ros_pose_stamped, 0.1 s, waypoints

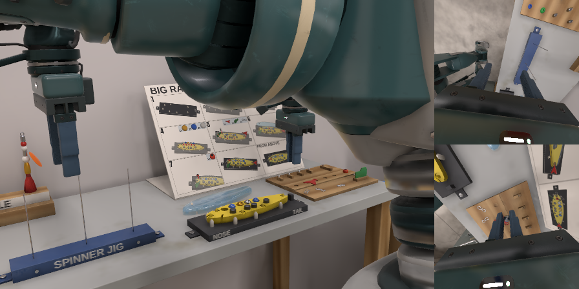R 477 -253 75, 1 0 -100, 98 -19 1, 13. L 323 316 201, 0 0 -100, 100 0 0, 63. Base. Camera -233 405 341, 83 -51 -23, -52 -85 -3
right_pose: {position: {x: 0.4767, y: -0.2531, z: 0.0748}, orientation: {x: 0.771, y: 0.637, z: 0.002, w: 0.003}}
right_gripper: {position: 0.0135}
left_pose: {position: {x: 0.3227, y: 0.3158, z: 0.2010}, orientation: {x: 0.706, y: 0.708, z: 0.001, w: 0.000}}
left_gripper: {position: 0.0631}
base: {forward: 0.0000, left: 0.0000, turn_left: 0.000}

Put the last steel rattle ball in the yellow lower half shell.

right_pose: {position: {x: 0.4601, y: -0.1969, z: 0.0747}, orientation: {x: 0.772, y: 0.635, z: 0.003, w: 0.000}}
right_gripper: {position: 0.0104}
left_pose: {position: {x: 0.3235, y: 0.3146, z: 0.2010}, orientation: {x: 0.704, y: 0.710, z: -0.002, w: -0.001}}
base: {forward: -0.0002, left: 0.0002, turn_left: 0.000}
